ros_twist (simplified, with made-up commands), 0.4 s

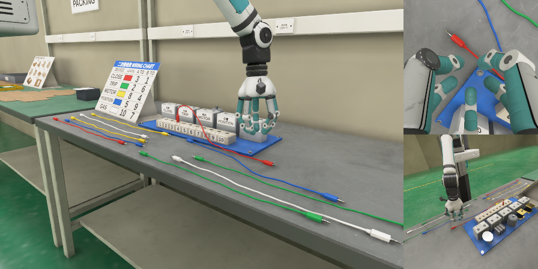R 609 -369 101, -4 -12 -99, 40 91 -13, 38, tips 0 -27 146, 26 -8 146, 16 22 146, -16 22 146, -26 -9 146. Camera -80 -672 302, 77 57 -29, 59 -80 2

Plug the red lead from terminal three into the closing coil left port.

twist: {linear: {x: -0.005, y: -0.047, z: -0.072}, angular: {x: 0.11, y: 0.01, z: 0.52}}
gripper: {position: 0.038}
thumb: {thumb_x: 0.000, thumb_y: 0.000, thumb_z: 0.000}
index: {index_x: 0.000, index_y: 0.000, index_z: 0.000}
middle: {middle_x: 0.000, middle_y: 0.000, middle_z: 0.000}
ring: {ring_x: 0.000, ring_y: 0.000, ring_z: 0.000}
little: {little_x: 0.000, little_y: 0.000, little_z: 0.000}
